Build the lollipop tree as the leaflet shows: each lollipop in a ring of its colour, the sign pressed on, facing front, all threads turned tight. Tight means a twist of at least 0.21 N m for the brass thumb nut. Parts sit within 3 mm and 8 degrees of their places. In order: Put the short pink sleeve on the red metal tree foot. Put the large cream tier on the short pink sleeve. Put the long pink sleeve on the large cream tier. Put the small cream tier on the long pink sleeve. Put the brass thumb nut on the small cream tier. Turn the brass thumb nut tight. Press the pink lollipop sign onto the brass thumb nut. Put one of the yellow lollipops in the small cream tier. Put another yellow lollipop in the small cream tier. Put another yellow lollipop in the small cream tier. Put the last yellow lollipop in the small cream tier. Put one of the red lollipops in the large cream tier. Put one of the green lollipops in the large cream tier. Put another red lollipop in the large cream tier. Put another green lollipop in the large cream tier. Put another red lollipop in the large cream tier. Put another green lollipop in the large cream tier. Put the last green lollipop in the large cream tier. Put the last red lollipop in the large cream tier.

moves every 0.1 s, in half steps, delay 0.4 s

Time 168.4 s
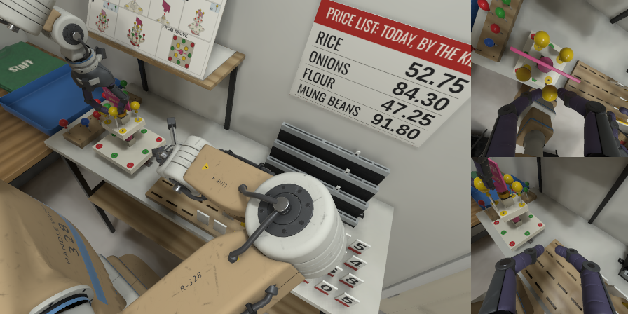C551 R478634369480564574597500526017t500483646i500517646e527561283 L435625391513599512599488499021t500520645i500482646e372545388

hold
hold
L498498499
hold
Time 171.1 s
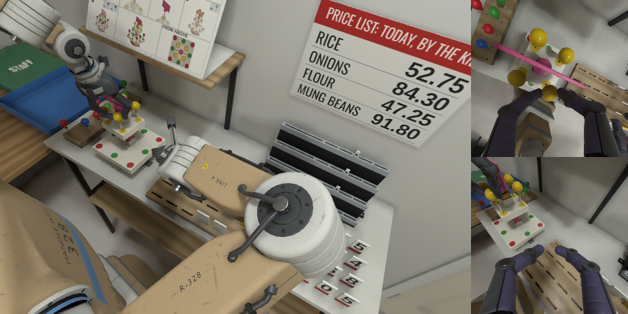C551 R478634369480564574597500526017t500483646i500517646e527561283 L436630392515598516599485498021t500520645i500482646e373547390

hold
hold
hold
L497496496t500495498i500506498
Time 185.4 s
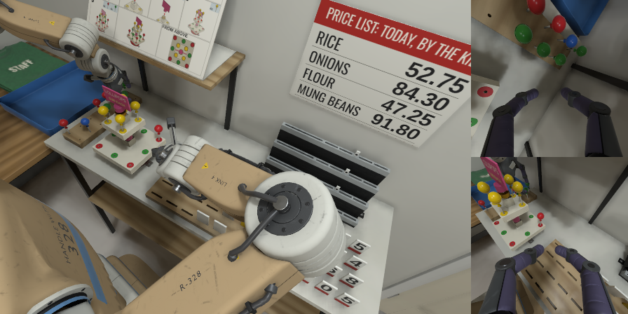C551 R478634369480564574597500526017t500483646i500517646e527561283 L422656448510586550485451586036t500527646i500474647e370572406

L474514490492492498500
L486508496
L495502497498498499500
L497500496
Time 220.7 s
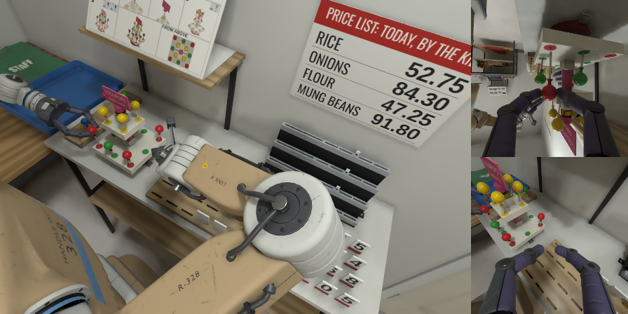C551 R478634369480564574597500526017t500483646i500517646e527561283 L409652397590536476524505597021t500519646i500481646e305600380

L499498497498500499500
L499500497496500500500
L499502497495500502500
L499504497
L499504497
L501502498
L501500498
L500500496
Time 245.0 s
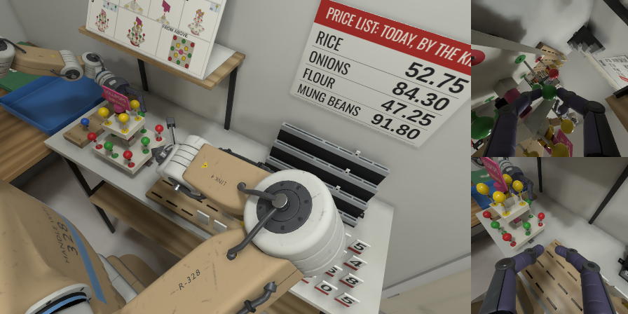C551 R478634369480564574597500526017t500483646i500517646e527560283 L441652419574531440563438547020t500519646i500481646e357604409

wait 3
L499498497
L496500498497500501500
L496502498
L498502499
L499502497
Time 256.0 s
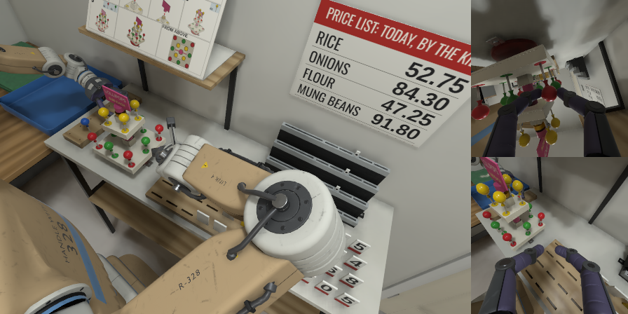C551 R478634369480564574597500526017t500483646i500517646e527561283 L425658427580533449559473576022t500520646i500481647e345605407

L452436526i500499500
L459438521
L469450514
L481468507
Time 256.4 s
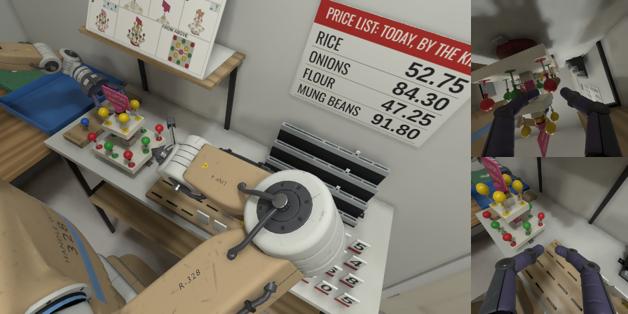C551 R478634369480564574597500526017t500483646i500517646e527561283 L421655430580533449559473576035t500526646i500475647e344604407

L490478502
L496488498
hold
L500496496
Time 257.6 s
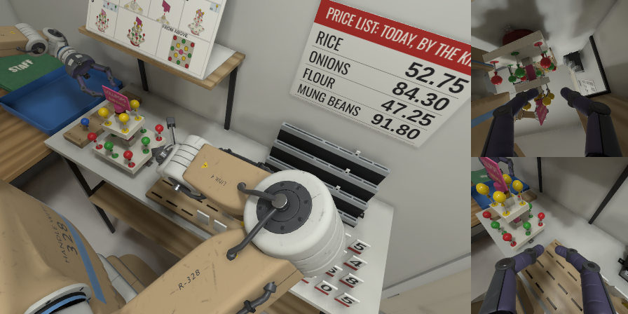C551 R478634369480564574597500526017t500483646i500517646e527561283 L412643436580533449559473576035t500526646i500474647e341597407

hold
hold
hold
hold
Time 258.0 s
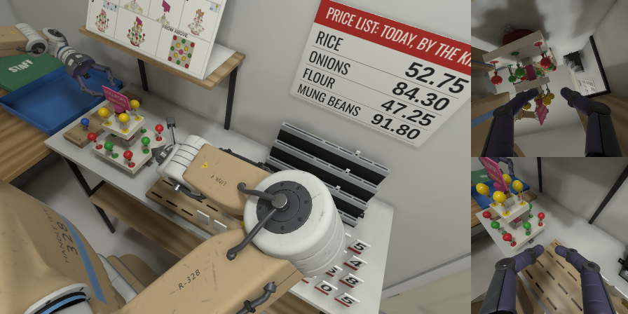C551 R478634369480564574597500526017t500483646i500517646e527561283 L412643436580533449559473576035t500526646i500474647e341597407

done
